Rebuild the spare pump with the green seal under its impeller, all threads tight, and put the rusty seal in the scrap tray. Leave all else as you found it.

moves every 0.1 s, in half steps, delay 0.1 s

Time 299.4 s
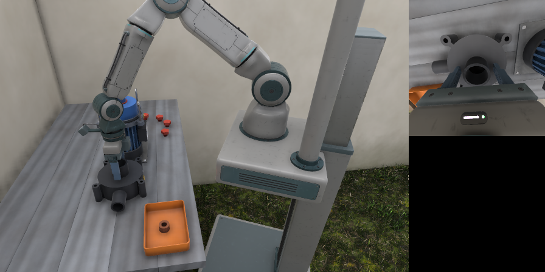C531 R431641426500600500490500600076e477513456

hold
R502500500500500500470
hold
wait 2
R500496500
R502478498
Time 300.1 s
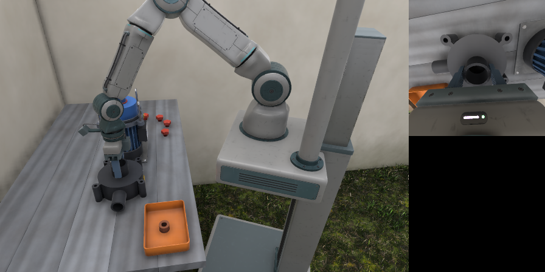C531 R432641426500600500490500600056e477513456

R502452491
R502422483
R504400474
R503382470e554444504
R504372472
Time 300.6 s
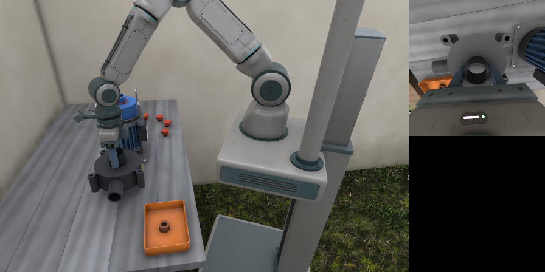C531 R432622421500600500490500600056e486503456

R502368483
R500366492
R498366509
R494370526
R489380552
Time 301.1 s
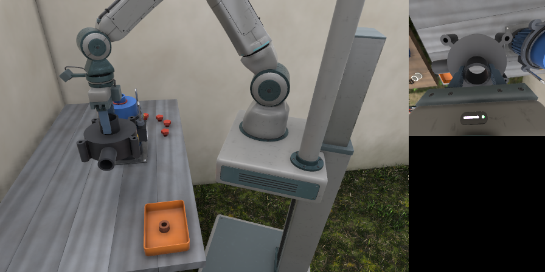C531 R433589421500600500490500600056e502490457

R486394575
R483416598
R483436615
R482458625e518500541
R480474630
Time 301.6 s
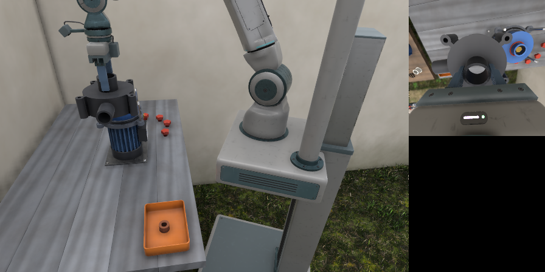C531 R429570445500600500490500600056e511487464

R480490628
R480500619
R484510600
R488520581
R493526551
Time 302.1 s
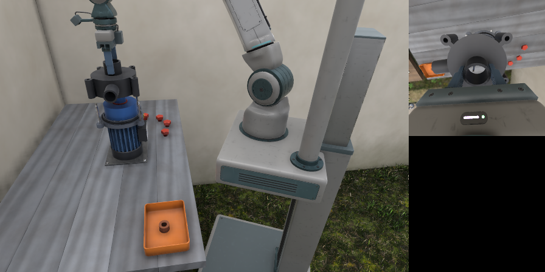C531 R424571473500600500490500600056e509490474

R496528526
R500516508
R500506502
hold
hold
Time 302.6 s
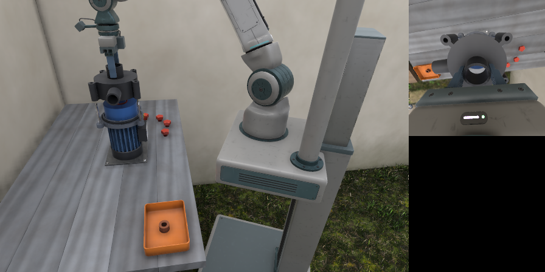C531 R424575476500600500490500600056e508491476

R502498500
R502504500
R500508500
R500510500500502500500
R500508500
R502508500
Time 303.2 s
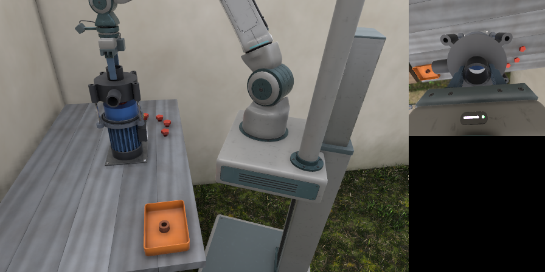C531 R424578476500600500491500600056e507492476

R502508500
R500510500
R500510500
R500510500
R502510500
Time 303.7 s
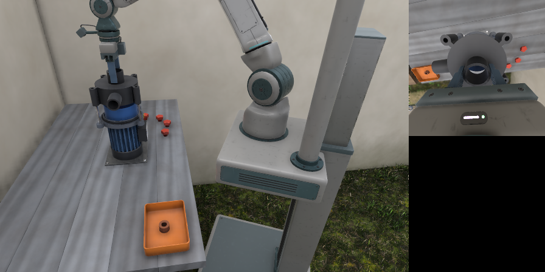C531 R424581476500600500491500600056e506493476

R502510500
R502508498
R500508500
R500508500
R500510500
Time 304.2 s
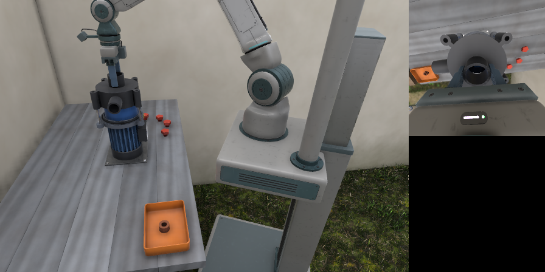C531 R424584476500600500491500600056e506493477

R500510500
R502510500
R502508500
R500508500
R500508500
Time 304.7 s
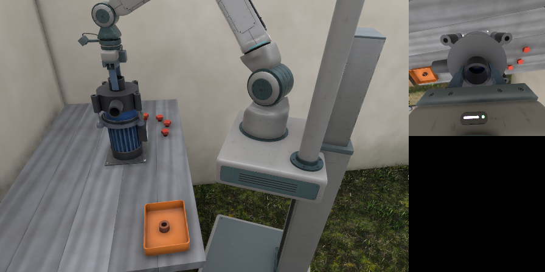C531 R424587476500600500491500600056e505494477

R500510500
R502510500
R502510500
R500508500
R500508500
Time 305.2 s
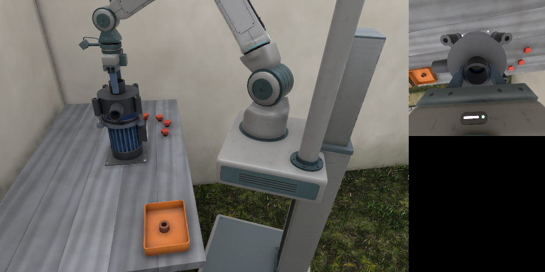C531 R424590476500600500491500600056e504495477

R500508500
R502510500
R502510500
R500508500
R500508500
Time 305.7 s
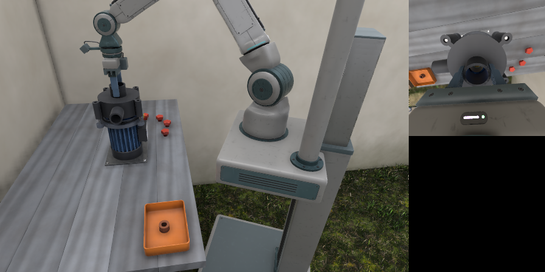C531 R424593476500600500491500600056e503496478

R500508500
R502510500
R502510500e496506511
R500510500e496506511
R500508500
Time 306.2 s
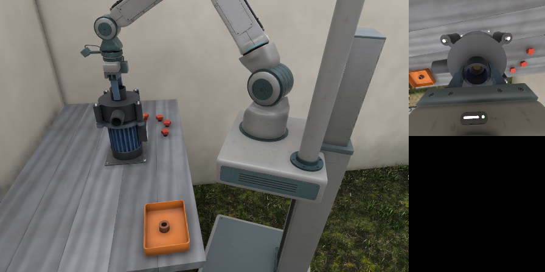C531 R424596476500600500491500600056e501497480

hold
hold
R500498500
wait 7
R500500500500500500520
hold
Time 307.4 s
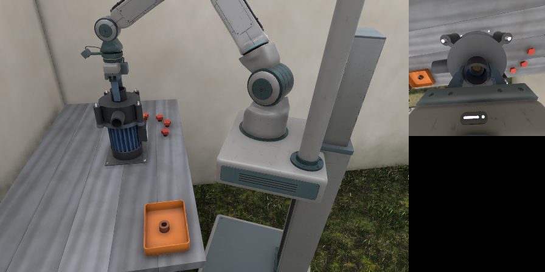C531 R424597476500600500491500600056e501497479

hold
hold
R500498500
R500484500
R500466500
R500450502
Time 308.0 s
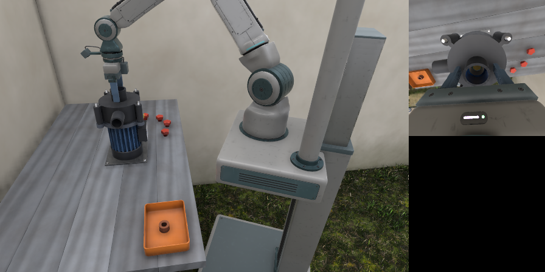C531 R424595476500600500491500600076e502496479

R501444506500502500478
R502448526500504500500
R504458552500506500500
R504474589500510500500
R505486614500514500500
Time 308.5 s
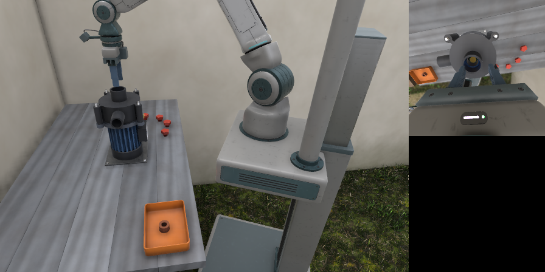C531 R424583483500600500494500600054e507494480

R507500628500516500500
R508510632500514500500
R506524632500514500500e493536561
R507536628500514500500e490544564
R507554621500516500500
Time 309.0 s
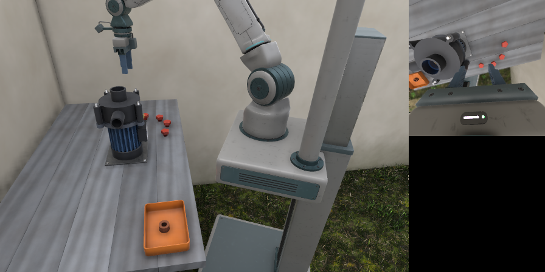C531 R426584515500600500507500600054e506501493

R506568614500516500500
R504586600500516500500
R504600587500514502500
R503612569502514502500
R504618554502516500500
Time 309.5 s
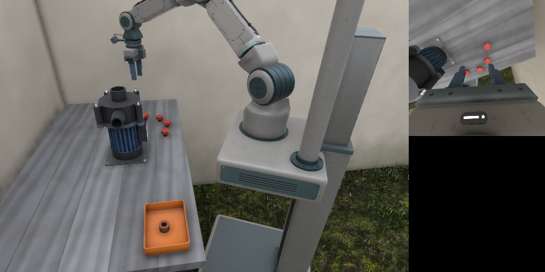C531 R427605541500600499520501598054e500517507

R503622538502516500500
R501622531500514500500
R500612518500512502500
R500600510500512502500e485558522
R501578504502510500500
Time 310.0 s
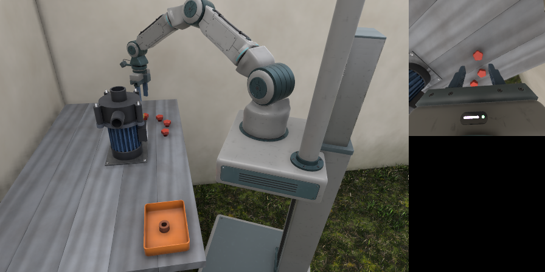C531 R427634550500600499532501595054e494534513

R502558502500508500500
R500534500
hold
hold
hold
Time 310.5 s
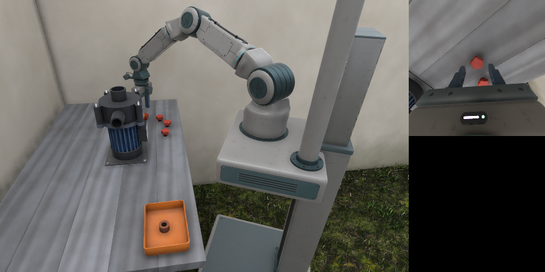C531 R428645550500600500536501593054e493539515

hold
R498516500
R498532500
R500546500
R500546500
